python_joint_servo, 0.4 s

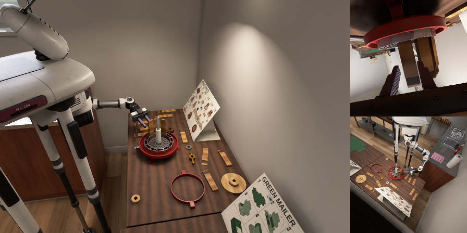R joints -74 71 104 110 36 65 -90, 607 -90 916, -25 -93 -26, 97 -26 0, 36. Torso joints 669. Base. Camera -186 -852 1730, 68 47 -57, 58 -82 2
arm.servo_j([-1.298, 1.237, 1.811, 1.913, 0.637, 1.142, -1.576])
arm.gripper.move(0.036)
torso.move(0.669)
base.move(0.000, 0.000, 0.000)

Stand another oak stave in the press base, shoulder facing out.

arm.servo_j([-1.248, 1.316, 1.675, 1.818, 0.688, 1.252, -1.428])
arm.gripper.move(0.044)
